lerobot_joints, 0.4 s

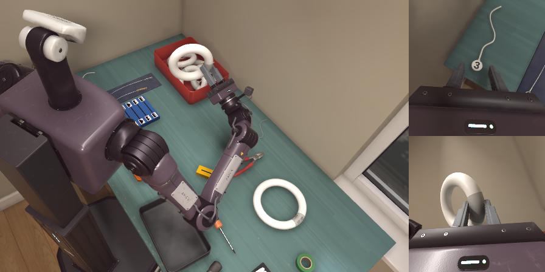R joints 3 34 14 112 -45 47 -107, 478 -182 380, 26 83 49, 95 -14 -28, 30. L joints -49 25 53 124 -61 -24 -124, 314 468 40, 59 3 -81, 4 -100 0, 48. Torso joints 693. Base. Camera -274 -534 1134, 54 23 -81, 50 -86 8
{"right_j1.pos": 2.9, "right_j2.pos": 33.6, "right_j3.pos": 13.5, "right_j4.pos": 111.8, "right_j5.pos": -45.2, "right_j6.pos": 46.8, "right_j7.pos": -107.4, "right_grip.pos": 27, "left_j1.pos": -49.3, "left_j2.pos": 24.6, "left_j3.pos": 53.4, "left_j4.pos": 124.5, "left_j5.pos": -61.3, "left_j6.pos": -23.5, "left_j7.pos": -123.8, "left_grip.pos": 43, "t1.pos": 692.6, "forward.pos": 0.0, "left.pos": 0.0, "turn_left.pos": 0.0}

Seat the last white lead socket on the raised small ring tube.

{"right_j1.pos": 2.8, "right_j2.pos": 33.5, "right_j3.pos": 13.6, "right_j4.pos": 111.8, "right_j5.pos": -45.2, "right_j6.pos": 46.8, "right_j7.pos": -107.4, "right_grip.pos": 0, "left_j1.pos": -47.0, "left_j2.pos": 25.4, "left_j3.pos": 49.1, "left_j4.pos": 121.2, "left_j5.pos": -57.9, "left_j6.pos": -25.3, "left_j7.pos": -126.6, "left_grip.pos": 43, "t1.pos": 692.7, "forward.pos": 0.0, "left.pos": 0.0, "turn_left.pos": 0.0}
